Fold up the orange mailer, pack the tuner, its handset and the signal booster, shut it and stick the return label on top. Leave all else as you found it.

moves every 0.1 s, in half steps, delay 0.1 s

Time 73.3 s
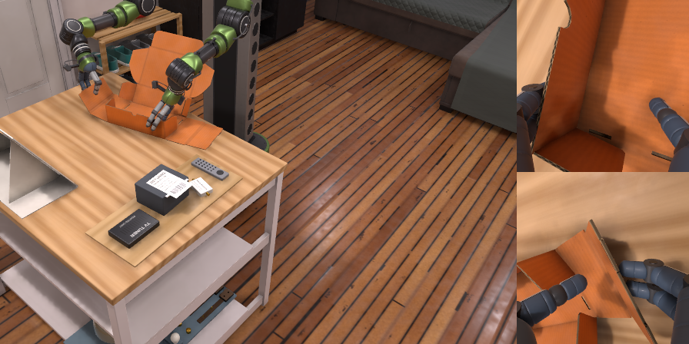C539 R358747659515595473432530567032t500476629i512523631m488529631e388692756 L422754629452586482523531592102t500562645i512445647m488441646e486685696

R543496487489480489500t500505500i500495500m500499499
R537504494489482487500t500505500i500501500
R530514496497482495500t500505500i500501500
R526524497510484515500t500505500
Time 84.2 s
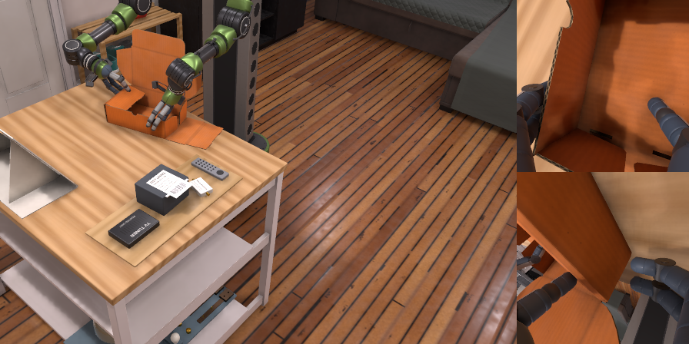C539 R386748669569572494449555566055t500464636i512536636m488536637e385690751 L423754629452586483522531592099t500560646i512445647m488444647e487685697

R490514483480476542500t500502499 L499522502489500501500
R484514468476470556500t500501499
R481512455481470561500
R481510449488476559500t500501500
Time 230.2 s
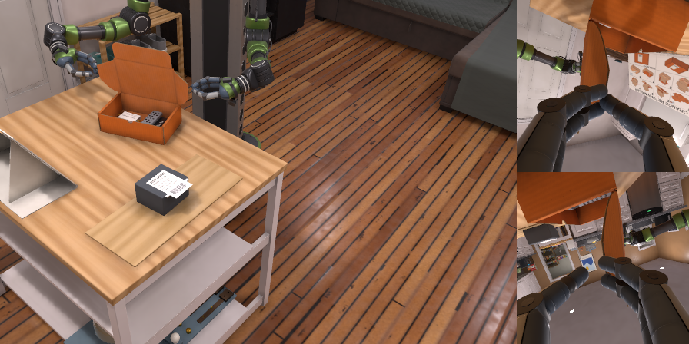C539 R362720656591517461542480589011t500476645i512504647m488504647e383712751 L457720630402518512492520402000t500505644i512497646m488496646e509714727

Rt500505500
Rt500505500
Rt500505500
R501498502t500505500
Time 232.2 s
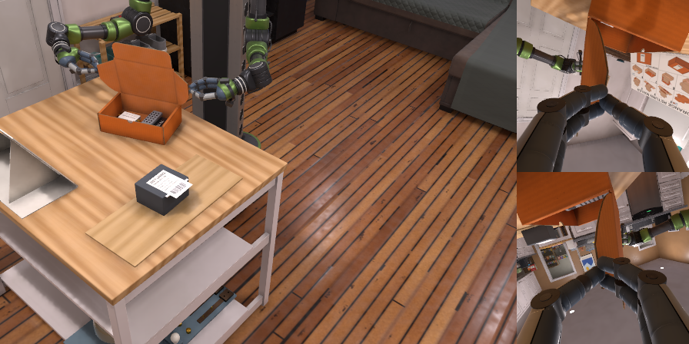C539 R364720657591517462541480589000t500494644i512502646m488503646e384712753 L455720630402516514489521403000t500505644i512497646m488496646e509714726

R503502474505482495500 L485502485506516502500
R505502468508480494500t500501499i500499499m500499499 L483502481510520503500i500505500
R509504461511476491500t500505498i500494498m500494498 L475504476512524503500
R514506458511474489500t500503499i500495499m500495499 L469504477513526504500t500498499i500505499m500502499
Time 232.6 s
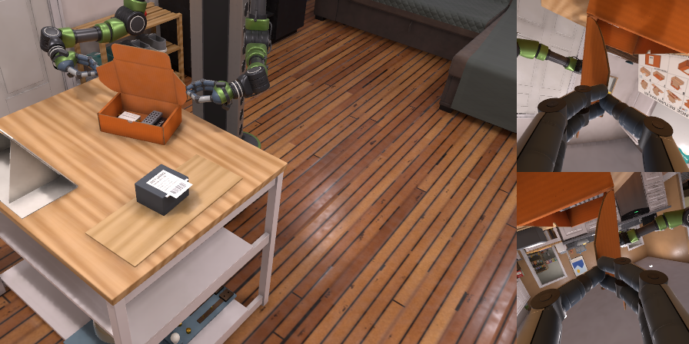C539 R364721653595515472531475592000t500494644i512503646m488503646e379710747 L452721628404514524480524405000t500505645i512497647m488496646e509712719

R523504455511476491500i500496499m500496499 L462502479513526504500t500496499i500505498m500503499
R531502455511478491500 L459502482513522504500
R530500467 L465500490510516503500t500496498
R519498483505492497500
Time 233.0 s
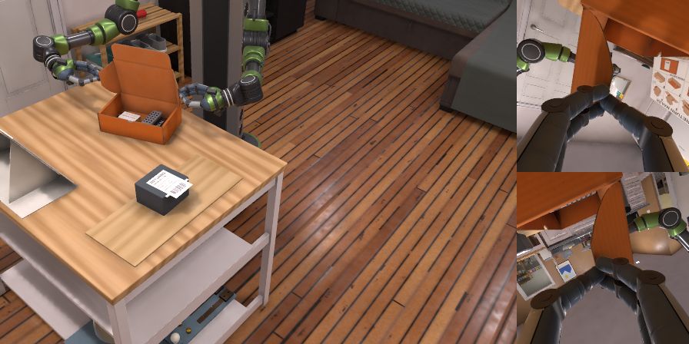C539 R368722646599510487516468593000t500493644i512501646m488502646e373705736 L446722624408509538466531411000t500505645i512498647m488496646e507708706

hold
hold
hold
hold
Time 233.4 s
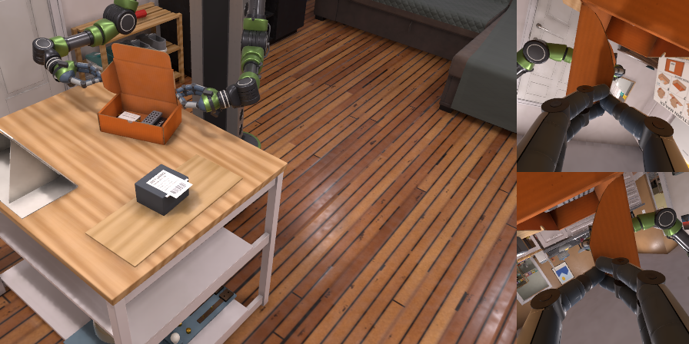C539 R369722644599509489514467593000t500493644i512501646m488502646e372703733 L444722624409508541464532412000t500505645i512499647m488496646e506707703

R514500494501498498500 L487500501502502499500
R526498489 L474498503
R537496488500500500500 L465496507501500498500
R538496490497506503500 L464494511498494499500
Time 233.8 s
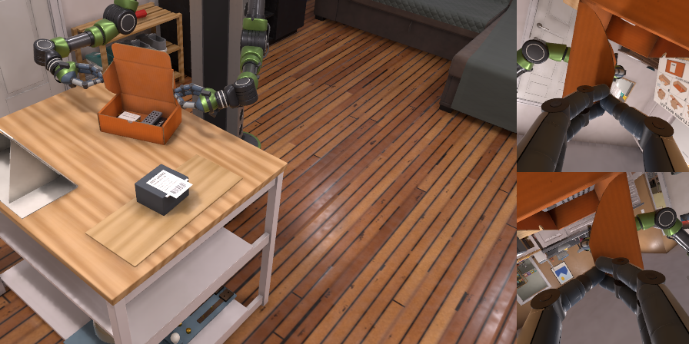C539 R372722643599509490512466593000t500493644i512501646m488502646e372703733 L442722624409509542463533413000t500505645i512499647m488496646e506707702

R528496495i500499499m500498499 L474494511
R516496500t500504498i500498498 L487496509498496499500
Rt500505498i500497498m500497498 Li500502498
Rt500506498i500496498m500496498 Lt500495498
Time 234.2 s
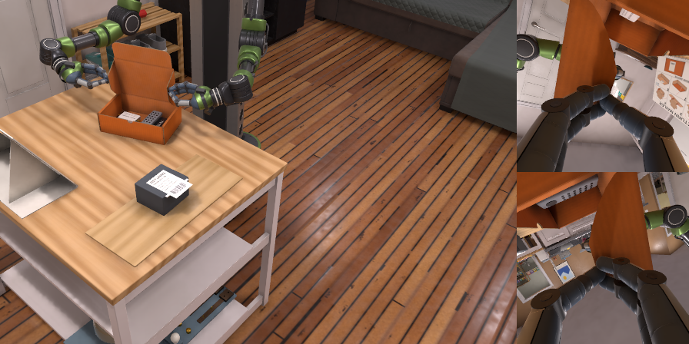C539 R376721642599510487515468593000t500494644i512502645m488501646e376705735 L438721625408509539466532412000t500505644i512499647m488497645e505708705

Rt500506497m500496498 Li500503498m500503499
Rt500507497i500495498m500495498 Lt500493497i500505497m500504498
Ri500494497m500494497 Lt500493497
R510498501499502502500t500501500i500499500m500499500 L494498507498496499500t500492497i500506497m500505498
R521498500497506503500t500499500i500499500m500501500 L483498510497490497500t500492496i500507496m500506497
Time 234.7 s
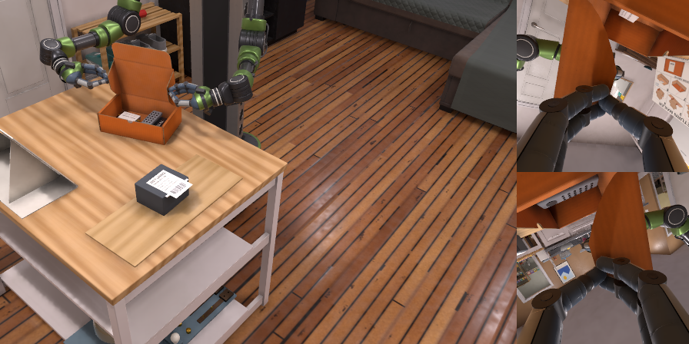C539 R376721642599510487516468593000t500495644i512502645m488501645e376705735 L438721625408509539466532412000t500504644i512498646m488497645e505708705

R532498499496510505500i500501500 L475498514495486496500t500498500i500502499m500501500
R533496501496514505500 L474498518493484496500t500501500i500500499m500499500
R530496504497512503500 L481496517494488498500
R522496504i500499500 L485498515496492499500
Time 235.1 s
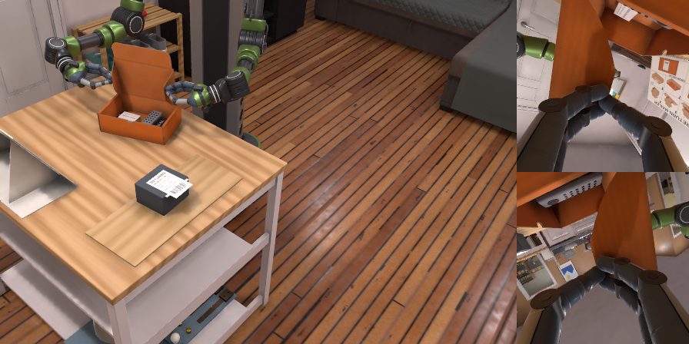C539 R379721641598512482521469593000t500494644i512502646m488502645e379707738 L435721626406512533472530409000t500504645i512497646m488497646e504710710

Ri500499500 L491498510i500501500
hold
R504500501
hold
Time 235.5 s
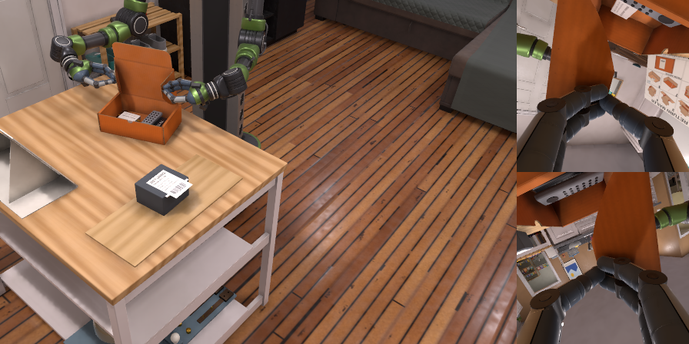C539 R382721642597513479524470592000t500494644i512502646m488502645e382709741 L433721628405513529476529408000t500505644i512497646m488497645e504711713

hold
Rt500501500m500499500
R498498501499502502500 L504498499t500499500
R479498500497502503500 L520498489498498499500
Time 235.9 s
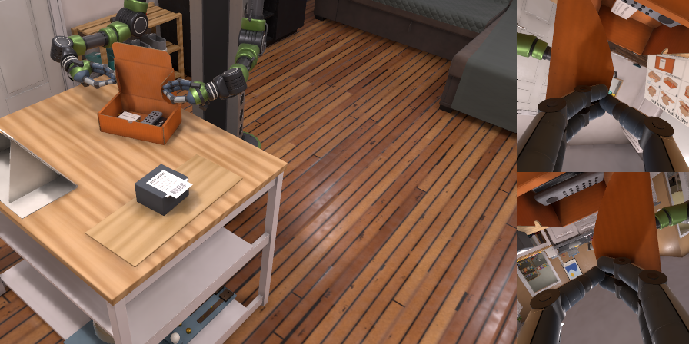C539 R382721642597512479524470592000t500494644i512502646m488502645e382709741 L433721628405513529475529408000t500505644i512497646m488497645e504711714

R458496501495506503500 L537498479494496500500
R440492508490510506500 L556492478490490499500i500502499
R438488522488514507500 L563486489485486500500m500501500
R455482543488514507500 L560480515487486501500t500499500
